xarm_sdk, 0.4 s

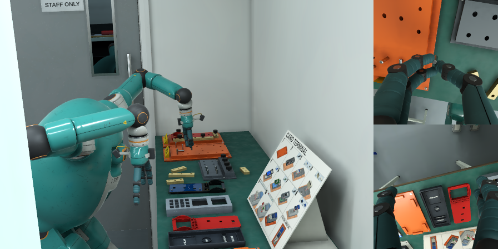R 326 -368 171, 0 1 -100, 0 100 1, 126, tips 0 -75 146, 12 74 147, -12 74 147. L 387 383 86, 8 11 -99, 29 -95 -8, 0, tips 0 7 145, 12 -10 147, -12 -4 144. Base. Camera 640 -1674 720, -12 96 -25, 99 12 -4
right.set_servo_cartesian([325.7, -367.8, 170.7, 179.2, -0.1, 179.9])
right.set_gripper_position(850)
right.move_thumb(0.0, -74.9, 145.6)
right.move_index(11.5, 73.6, 146.7)
right.move_middle(-11.5, 73.6, 146.7)
left.set_servo_cartesian([387.5, 383.0, 86.5, -175.4, -5.9, 16.4])
left.set_gripper_position(0)
left.move_thumb(0.0, 6.7, 144.7)
left.move_index(11.5, -9.9, 146.8)
left.move_middle(-11.5, -3.7, 144.3)
base.move(0.0, 0.0, 0.0)

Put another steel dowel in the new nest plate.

left.set_servo_cartesian([361.6, 424.9, 74.5, -174.7, -6.3, 20.3])
left.move_thumb(0.0, -0.5, 141.6)
left.move_index(11.5, -1.6, 143.6)
left.move_middle(-11.5, -2.1, 143.4)
base.move(0.0, -0.2, 0.0)
